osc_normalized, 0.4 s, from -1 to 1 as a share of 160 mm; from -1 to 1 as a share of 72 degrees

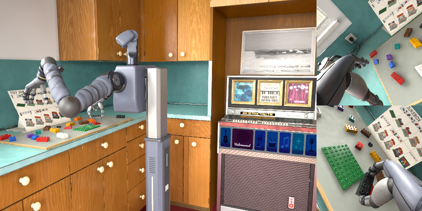R 398 -89 81, 0 -1 -100, 87 49 -1, 58, tips 15 10 124, 24 83 126, 6 83 125, -10 41 57, -22 41 52. L 382 418 238, 0 0 -100, -100 0 0, 96, tips 15 12 123, 21 -106 124, 4 -106 125, -13 -107 122, -28 -104 102. Base. Camera -809 1490 413, 42 -90 -13, -91 -42 -1

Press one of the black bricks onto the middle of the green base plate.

[0.008, 0.362, -0.021, 0.000, 0.000, 0.491, 0.09, 0.000, 0.000, 0.000, 0.000, 0.000, 0.000, 0.000, 0.000, 0.000, -0.006, 0.007, -0.006, 0.000, 0.000, 0.000, 0.000, 0.000, 0.000, 0.000, 0.000, 0.000, -1.00, 0.000, 0.000, 0.000, 0.000, 0.000, 0.000, 0.000, 0.000, 0.000, 0.000, 0.000, 0.000, 0.000, 0.000, 0.000, 0.000, 0.000, 0.000]
